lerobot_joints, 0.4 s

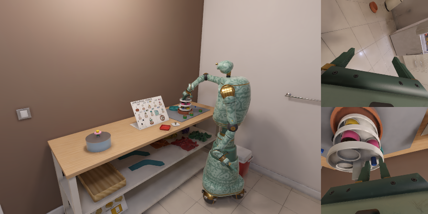R joints 106 44 -116 112 85 -95 136, 524 -273 1058, 47 -32 -82, 55 84 -1, 25. L joints -15 2 4 46 12 -94 61, -77 325 589, -76 26 -60, -18 80 57, 110. Torso joints 406. Base. Camera 129 1799 1621, 30 -90 -30, -95 -32 0
{"right_j1.pos": 105.9, "right_j2.pos": 44.4, "right_j3.pos": -115.7, "right_j4.pos": 111.9, "right_j5.pos": 85.1, "right_j6.pos": -95.2, "right_j7.pos": 136.4, "right_grip.pos": 23, "left_j1.pos": -14.7, "left_j2.pos": 1.6, "left_j3.pos": 3.7, "left_j4.pos": 46.4, "left_j5.pos": 12.0, "left_j6.pos": -93.8, "left_j7.pos": 61.1, "left_grip.pos": 100, "t1.pos": 406.3, "forward.pos": 0.0, "left.pos": 0.0, "turn_left.pos": 0.0}

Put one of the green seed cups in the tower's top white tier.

{"right_j1.pos": 112.0, "right_j2.pos": 43.7, "right_j3.pos": -116.3, "right_j4.pos": 119.7, "right_j5.pos": 94.8, "right_j6.pos": -98.3, "right_j7.pos": 140.6, "right_grip.pos": 55, "left_j1.pos": -14.7, "left_j2.pos": 1.7, "left_j3.pos": 3.7, "left_j4.pos": 46.4, "left_j5.pos": 12.1, "left_j6.pos": -93.9, "left_j7.pos": 61.1, "left_grip.pos": 100, "t1.pos": 406.0, "forward.pos": 0.0, "left.pos": -0.1, "turn_left.pos": 0.0}
